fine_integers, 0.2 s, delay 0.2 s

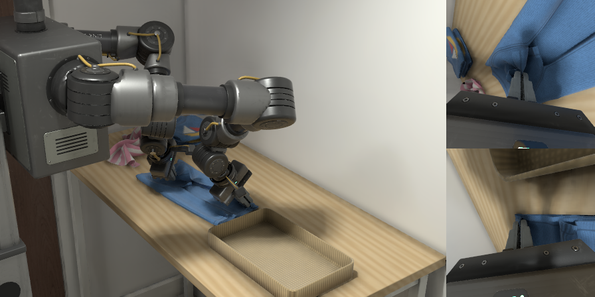R 536 -149 28, 61 5 -79, -79 -6 -61, 4. L 447 98 33, 46 37 -81, -63 -51 -59, 4. Base. Camera -408 -1358 867, 53 74 -41, 81 -58 0
53567,-14875,2778,-19026,17562,-5983,368,44712,9814,3294,-23015,11070,-3578,359,0,0,0

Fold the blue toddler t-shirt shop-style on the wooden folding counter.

53531,-14891,2950,-19023,17554,-5997,1868,44676,9781,3437,-23015,11075,-3571,1159,0,0,-1
